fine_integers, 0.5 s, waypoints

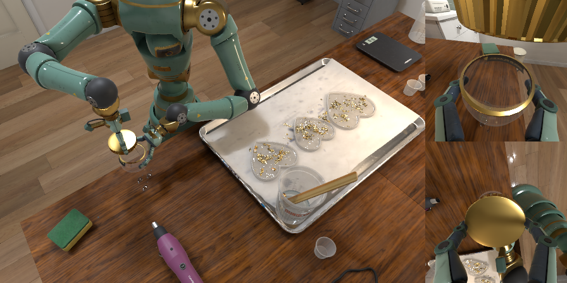R 428 -17 178, 0 0 -100, -82 -57 0, 66, tips 0 -40 97, 0 37 97. L 427 -1 102, 73 -61 -32, -64 -77 0, 71, tips 0 42 97, 0 -39 97. Camera 865 295 818, -59 -9 -80, -15 99 -1
42810,-1717,17827,27850,-14532,59,6621,0,-4004,9704,0,3707,9714,42700,-63,10208,21377,-7748,15311,7075,0,4233,9701,0,-3932,9697

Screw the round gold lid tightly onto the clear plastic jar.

42650,68,15386,27847,-14519,61,5121,0,783,8112,0,-2105,6316,42600,125,10251,21906,-7956,14783,5570,0,-508,8450,0,2187,6603
